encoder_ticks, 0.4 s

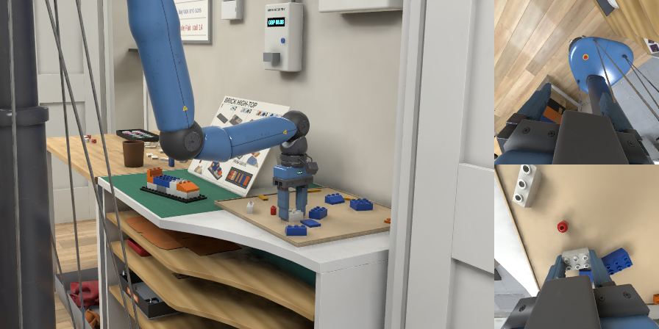R joints 29 5 93 0 -98 -91, 422 -405 28, 0 0 -100, 88 -47 0, 46. L joints 10 -48 143 0 -100 -10, 134 225 100, -9 -1 -100, 0 -100 1, 94. Torso joints 697. Base. Camera -1000 -957 451, 88 42 -19, 43 -90 1
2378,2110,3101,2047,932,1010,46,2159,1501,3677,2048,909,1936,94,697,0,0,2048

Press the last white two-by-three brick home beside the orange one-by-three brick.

2378,2111,3121,2047,912,1010,37,2160,1501,3677,2048,910,1936,94,697,0,0,2048
